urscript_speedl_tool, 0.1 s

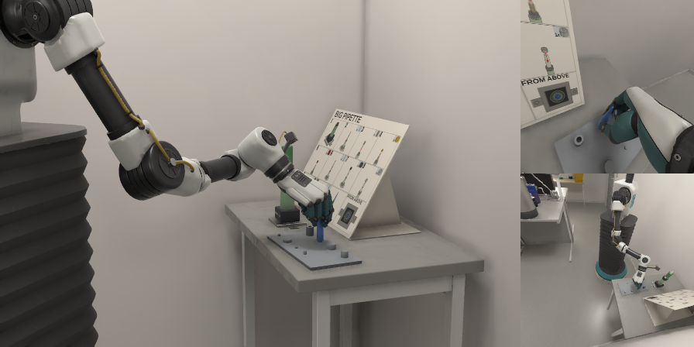R 130 413 1490, 21 94 26, 82 -3 -57, 0, tips 15 36 123, 16 59 124, 7 44 66, -10 41 58, -21 40 53. Base. Camera 468, 0 20 98, 100 1 0

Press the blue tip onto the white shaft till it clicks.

speedl(in_tool([0.061, -0.028, -0.108, 0.00, 0.00, 0.00]), a=5)
rq_move(255)
set_thumb([0.000, 0.000, 0.000])
set_index([0.000, 0.000, 0.000])
set_middle([0.000, 0.000, 0.000])
set_ring([0.000, 0.000, 0.000])
set_little([-0.003, 0.008, -0.009])
set_base([0.000, 0.000, 0.00])
